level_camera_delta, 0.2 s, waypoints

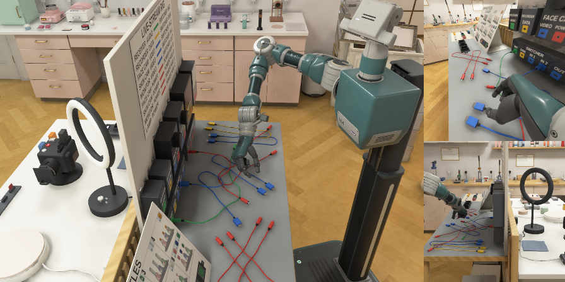R 124 902 1056, 39 80 -45, -76 1 -65, 15, tips 15 25 125, 15 68 125, 6 43 74, -10 40 66, -21 39 59. Base. Camera 972, -2 58 81, 100 3 0

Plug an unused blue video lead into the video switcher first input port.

R502505499500499500499t500500500i500500501m500500500r500500500l500500500 B500500500
